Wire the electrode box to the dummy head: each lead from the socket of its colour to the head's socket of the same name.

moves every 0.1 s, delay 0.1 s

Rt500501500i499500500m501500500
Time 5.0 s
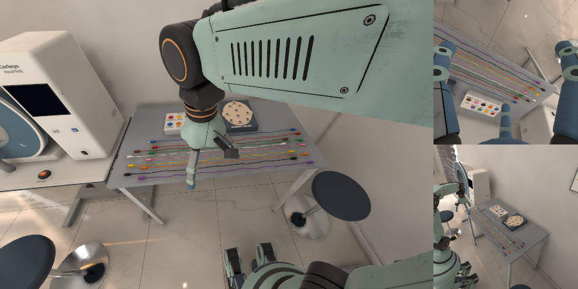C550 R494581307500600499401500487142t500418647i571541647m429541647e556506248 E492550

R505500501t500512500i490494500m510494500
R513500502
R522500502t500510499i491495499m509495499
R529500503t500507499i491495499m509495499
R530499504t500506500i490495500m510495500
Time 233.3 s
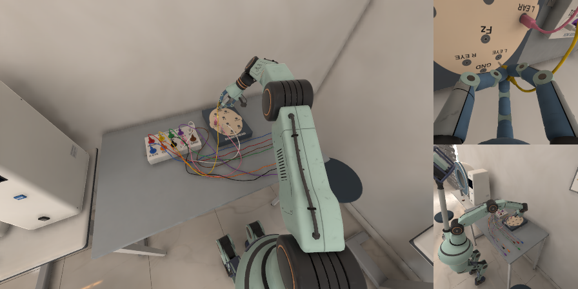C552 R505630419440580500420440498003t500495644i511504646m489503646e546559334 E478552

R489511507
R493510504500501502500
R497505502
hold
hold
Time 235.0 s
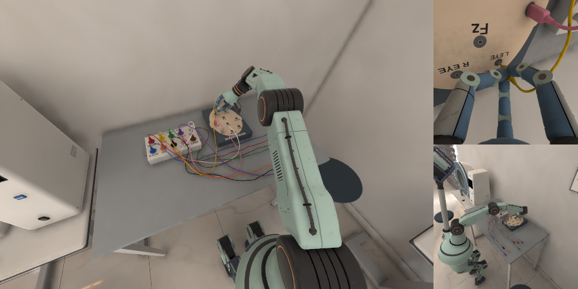C552 R500638421435576500424435500003t500495644i511504646m489503646e545568337 E478552

R500506500
R500508500
R500509500
R500508500
hold
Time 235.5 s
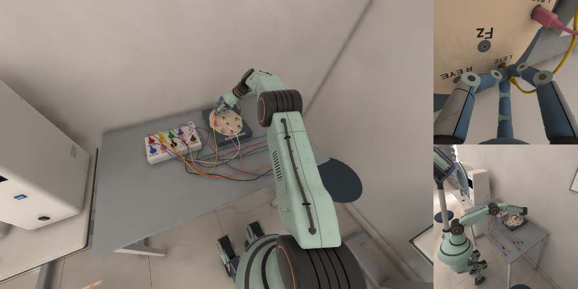C552 R500640421435576501424435500002t500496644i511504646m489504646e545569338 E478552

R499507500
Rt500507496m519489488
hold
Rt500505497i485493491m515492491
R499503500t500502499i495497498m505497498
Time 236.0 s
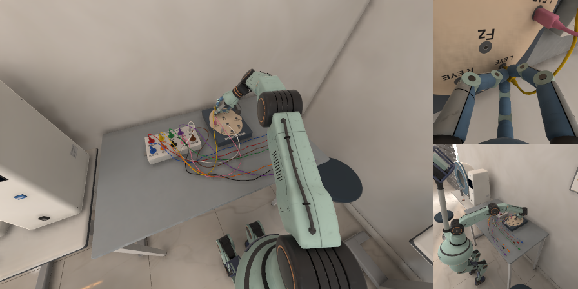C552 R500641422435576501424435500002t500497643i511505646m489504646e545569338 E478552

R499500500t500499500i501500500m499501500
R499496500t500497500i503501500m498502500
R500493499t500495500i503502500m497502500
R501491499
R502491500t500498500i501501500
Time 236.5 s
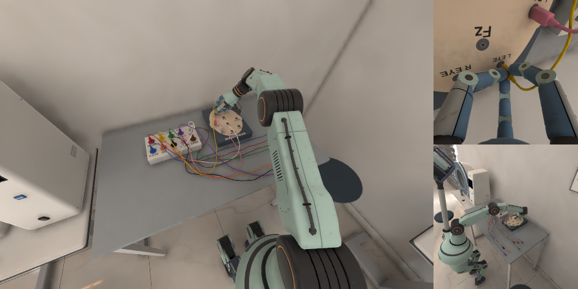C552 R500639421435576500424435501010t500493643i514506646m486506647e545568337 E478552

R501495500t500496501i499500500m500501500
Rt500495502i499501500
Rt500494502m501501500
Ri500501500
Rt500502501i496498500m505498500
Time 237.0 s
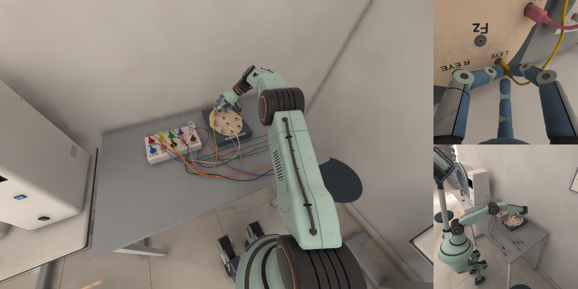C552 R500637421435576500424435501015t500486645i514508646m486508647e545567337 E478552

Rt500503501
Rt500503501i496498500m505498500
Rt500504501i495498500m505497500
Rt500505500i495498500m505497500
Rt500505500i495497500m501500500
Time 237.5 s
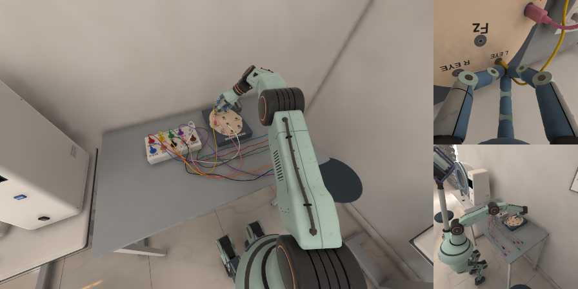C552 R500637421435576500424435501005t500490647i509505647m491505647e545567337 E478552

Rt500502499i497499498m504498498
R500503500t500505497i492496495m509495495
R500505500m509495495
R500506500t500501499i496497498m506497497
R499508500i496497497
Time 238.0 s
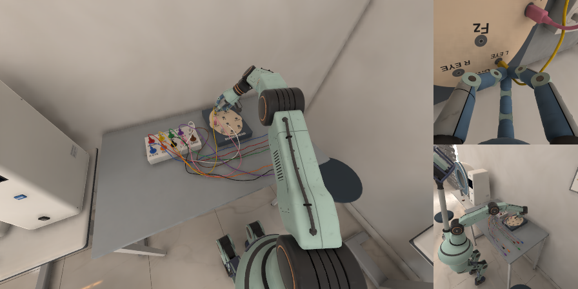C552 R500637421435576501424435500001t500494646i508505647m492505647e545567337 E478552

R499510500
R499511500t500503498i492494495m508493495
R499512500
R499513500
R498511500m509493495
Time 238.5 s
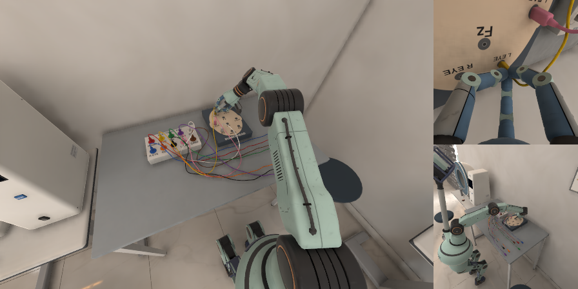C552 R500639422435576501424435500002t500495644i508507647m491507647e545568338 E478552

R498513499
hold
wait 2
R497507499
R497503499
R498498500
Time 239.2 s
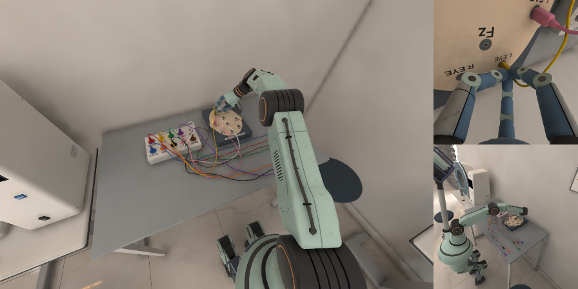C552 R501639422434575501425434500002t500496644i508508647m491508648e545568338 E478552

R499495500t500499501i496495498m506495497
R499496499
hold
hold
Rt500506497i491494494m511494493
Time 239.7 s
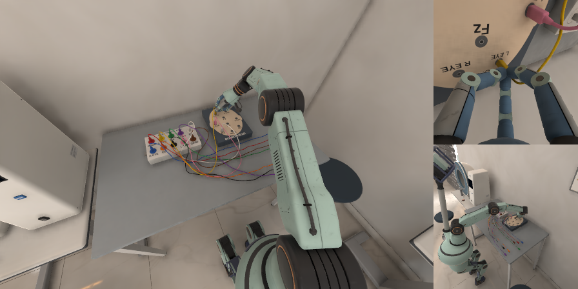C552 R500637421435576500424435501000t500494645i507504646m492503647e545567337 E478552

Ri490494494
Rt500501498i495497496m506497495
R500500500t500492500i504502499m497503498
Rt500487502i510505501m491506500
Rt500488502i510506501m491506501
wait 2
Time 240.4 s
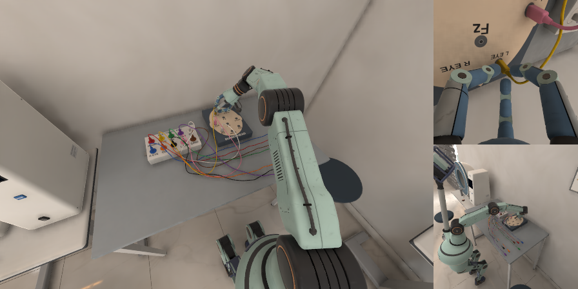C552 R500637421435576500424435501019t500482647i515509646m485508646e545567337 E478552

hold
hold
R500498500
R500496500
R502494500
R505493500
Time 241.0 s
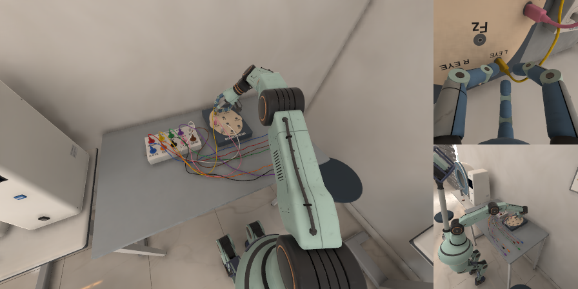C552 R500636421435576500424435501023t500480647i517510646m483510647e545567337 E478552

R510491498
R515490496500499498500
R519490492501499494500
R522492489501499489500
R525492486501498485500
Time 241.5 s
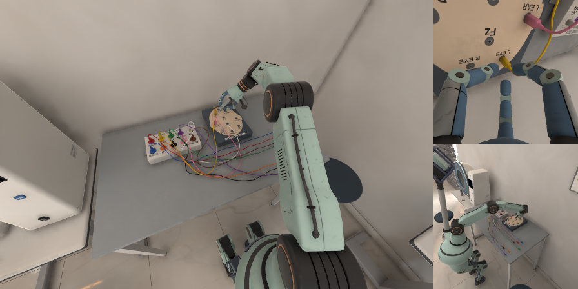C552 R508632419440580501420440499023t500480647i517510646m483510647e547561335 E478552

R528494485502497483500
R528496483502497482500
R528497482501498482500
R528498481501498481500
R528500481502497481500
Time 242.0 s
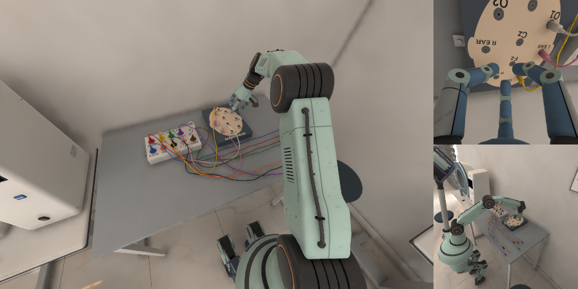C552 R524630410467595502406468494023t500480647i517510646m483510647e546546327 E478552

R528501481502497481500
R528502480502498481500
R527503480502498481500
R526503480501497482500
R527504480501497482500
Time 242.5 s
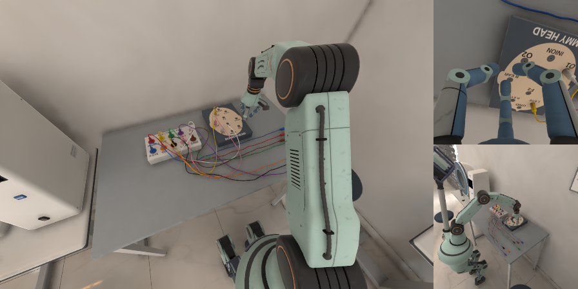C552 R540631400501600505401501488023t500480647i517510646m483510647e544535317 E478552

R527505481502498481500
R526506480502498481500
R526507480502498481500
R527508480502498481500
R526509480501498482500
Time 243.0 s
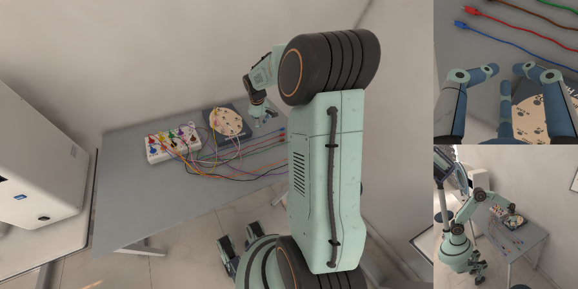C552 R557634389534594510408535485023t500480647i517510646m483510647e542528310 E478552

R525510481501498482500
R523510483502498483500
R521511485502498485500
R518511487501498487500
R515511489501499489500
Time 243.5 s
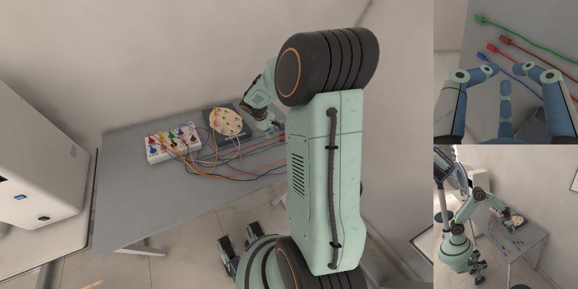C552 R570639380560579515423562483023t500480647i517510646m483510647e540527309 E478552

R512510491501499491500
R509510494500499494500
R507510497
R504507499
hold
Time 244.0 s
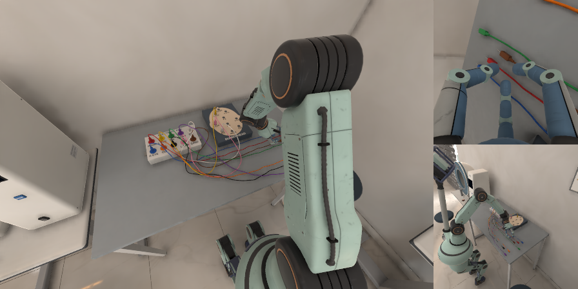C552 R576644377568571517431570482023t500480647i517510646m483510647e539530312 E478552

hold
hold
R505501500500499500500
R510503500500497500500
R515505501500495500500
R518507502500493500500
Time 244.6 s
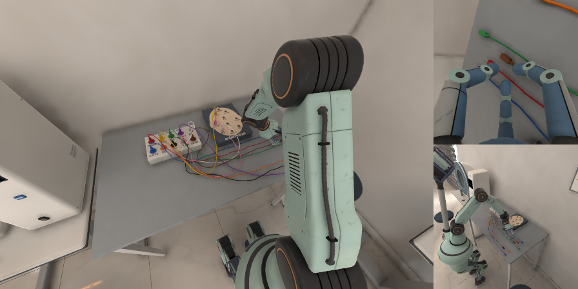C552 R578645377568571518431570481023t500480647i517510646m483510647e540531313 E478552

R518509502500493500500
R516510502500493500500
R509511502
R503511501
R501509501
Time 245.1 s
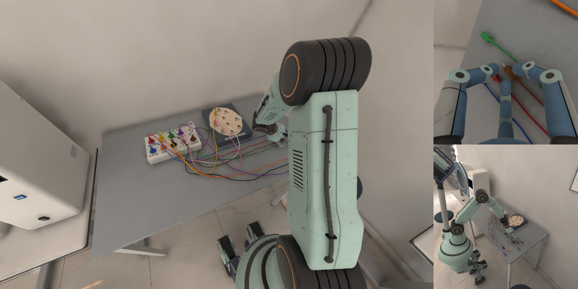C552 R586650378565571526434570473023t500480647i517510646m483510647e544532315 E478552

R500507500
hold
hold
Ri501504502m500502500
hold
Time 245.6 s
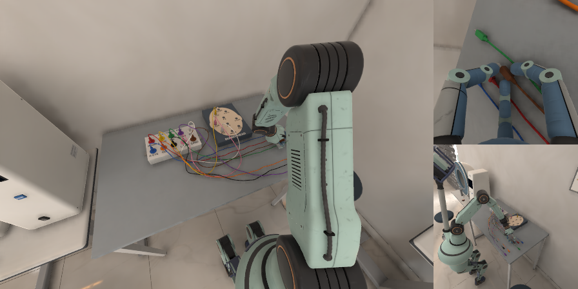C552 R586652378565571526434570473022t500480647i516507645m483508646e544534316 E478552

Rt500505500i498502502m504500501
Ri497501502
Rt500505500i497501501m504499500
Rt500505500i495500501m505498500
Rt500505500i495500500m505498500
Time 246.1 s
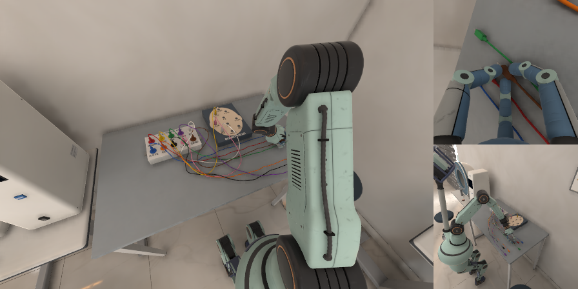C552 R586652378565571526434570473015t500485647i515506646m486507647e544534316 E478552

Rt500505500i495500500m505498500
Rt500505500i500503500m500501500
Rt500505500i500503500
Rt500505500
Rt500503498i494500498m507497497
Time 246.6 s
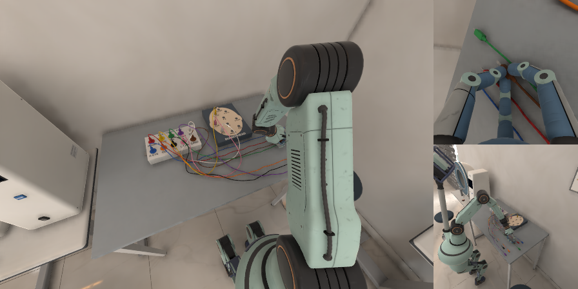C552 R586652378565571526434570473007t500493647i513504646m487506647e544534316 E478552

Rt500505496i490497496m511495495
hold
Rt500506497i489497496m511495495
R500497500t500506497i488497495m512495494
R500492500t500507497i487496495m513494494
R500488500t500507496i486495493m514493492
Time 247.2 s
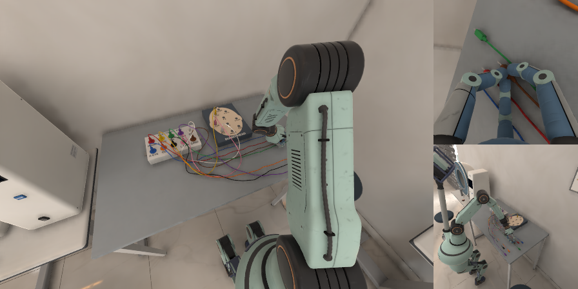C552 R586652378565571526434570473004t500495645i512504647m489505647e544533316 E478552

R499485500t500507496i485495492m515493492
R498485499t500508496i484494492m516492491
R497486499t500508495i483494491m517492490
R497488499t500509495i482493490m518491489
R498490500t500510494i481493489m519491488
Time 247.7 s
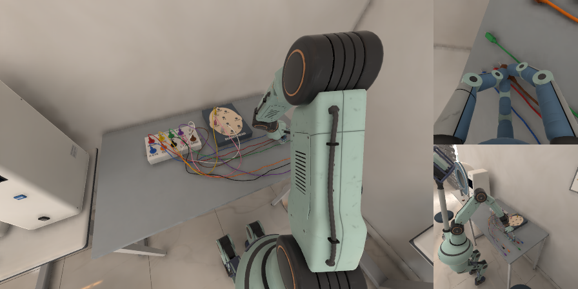C552 R586644378565571526434570473002t500496645i512504647m489504647e544529311 E478552

R499495500i480492488m520490487
Rt500511494i479491487m521490487
hold
hold
R501506500
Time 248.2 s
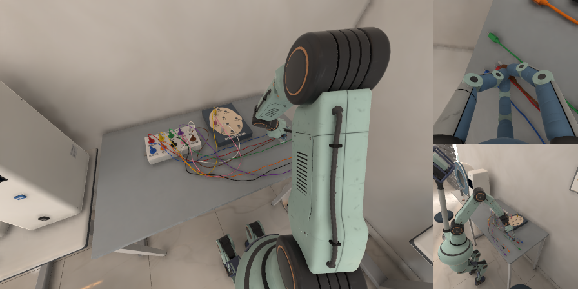C552 R585642378565571526434570473002t500497645i512504647m489504647e544528310 E478552

R502513501
R503517501
R503518501
R502514500
R501510500
